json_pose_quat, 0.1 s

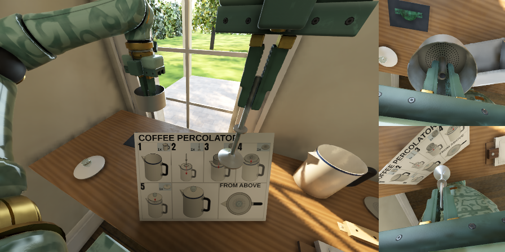R 335 23 438, 0 1 -100, 0 -100 -1, 7. L 460 315 332, 0 0 -100, 0 -100 0, 13. Base. Camera 152 36 517, 72 32 -62, 40 -91 0
{"right": {"position": [0.335, 0.023, 0.438], "rotation": [0.005, -1.000, -0.001, 0.002], "gripper": 0.007}, "left": {"position": [0.460, 0.315, 0.332], "rotation": [0.000, 1.000, 0.001, -0.002], "gripper": 0.013}, "base": [0.000, 0.000, 0.000]}

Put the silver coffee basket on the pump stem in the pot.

{"right": {"gripper": 0.000}, "left": {"position": [0.459, 0.315, 0.333], "gripper": 0.000}, "base": [0.005, -0.060, 0.000]}
